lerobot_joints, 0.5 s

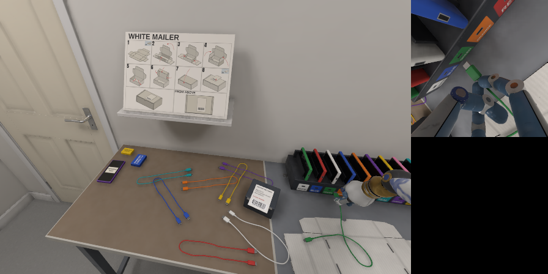R joints 74 59 59 85 141 -44 -26, 574 -304 60, 40 13 -91, -89 -19 -42, 11, tips 0 28 101, 5 4 143, -7 1 143. Torso joints 529. Base. Camera 26 165 719, 79 13 -60, 17 -99 0
{"j1.pos": 73.8, "j2.pos": 58.9, "j3.pos": 58.7, "j4.pos": 85.1, "j5.pos": 141.1, "j6.pos": -44.5, "j7.pos": -26.3, "grip.pos": 8, "thumb_x.pos": 0.0, "thumb_y.pos": 27.7, "thumb_z.pos": 100.6, "index_x.pos": 5.4, "index_y.pos": 4.0, "index_z.pos": 143.1, "middle_x.pos": -6.7, "middle_y.pos": 1.0, "middle_z.pos": 143.5, "t1.pos": 529.5, "forward.pos": 0.0, "left.pos": 0.0, "turn_left.pos": 0.0}

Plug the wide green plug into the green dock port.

{"j1.pos": 72.7, "j2.pos": 59.5, "j3.pos": 58.4, "j4.pos": 83.8, "j5.pos": 140.8, "j6.pos": -44.7, "j7.pos": -26.1, "grip.pos": 6, "thumb_x.pos": 0.0, "thumb_y.pos": 28.3, "thumb_z.pos": 100.3, "index_x.pos": -3.8, "index_y.pos": 1.5, "index_z.pos": 138.0, "middle_x.pos": 5.2, "middle_y.pos": 0.2, "middle_z.pos": 136.6, "t1.pos": 529.5, "forward.pos": 0.1, "left.pos": 0.0, "turn_left.pos": 0.0}
